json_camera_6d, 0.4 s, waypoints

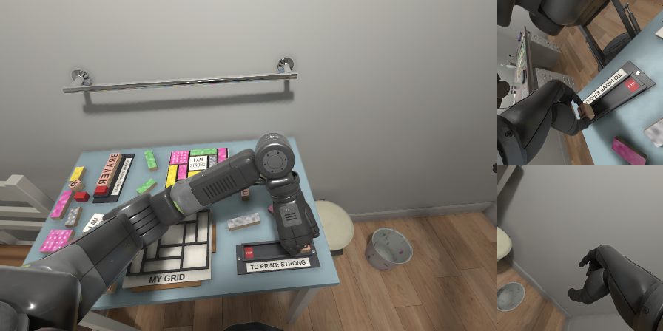R 634 38 579, 26 38 89, -27 -86 44, 34, tips 15 13 125, 15 80 125, 6 43 74, -10 40 66, -22 39 60. L 103 165 539, 29 47 83, -14 -84 53, 14, tips 16 -25 124, 16 -65 125, 7 -45 63, -10 -43 56, -22 -41 51. Base. Camera 587, -2 -66 -75
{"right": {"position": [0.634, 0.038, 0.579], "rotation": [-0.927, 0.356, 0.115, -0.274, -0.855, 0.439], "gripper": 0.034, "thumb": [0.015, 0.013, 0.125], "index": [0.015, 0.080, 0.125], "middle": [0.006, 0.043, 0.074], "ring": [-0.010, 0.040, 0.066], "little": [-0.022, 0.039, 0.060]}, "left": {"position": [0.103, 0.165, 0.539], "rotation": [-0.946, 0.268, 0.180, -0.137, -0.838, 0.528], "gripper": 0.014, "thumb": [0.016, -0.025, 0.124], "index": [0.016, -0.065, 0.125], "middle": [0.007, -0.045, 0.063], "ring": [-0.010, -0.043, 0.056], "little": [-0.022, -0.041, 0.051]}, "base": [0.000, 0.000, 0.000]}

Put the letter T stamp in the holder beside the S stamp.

{"right": {"position": [0.633, 0.038, 0.578], "rotation": [-0.927, 0.357, 0.116, -0.275, -0.855, 0.440], "gripper": 0.034, "thumb": [0.015, 0.013, 0.125], "index": [0.015, 0.081, 0.125], "middle": [0.006, 0.044, 0.075], "ring": [-0.010, 0.040, 0.066], "little": [-0.021, 0.039, 0.059]}, "left": {"position": [0.107, 0.170, 0.542], "rotation": [-0.950, 0.226, 0.217, -0.081, -0.845, 0.528], "gripper": 0.001, "thumb": [0.018, -0.042, 0.119], "index": [0.017, -0.048, 0.120], "middle": [0.007, -0.045, 0.063], "ring": [-0.010, -0.044, 0.055], "little": [-0.021, -0.041, 0.051]}, "base": [0.000, 0.000, 0.000]}
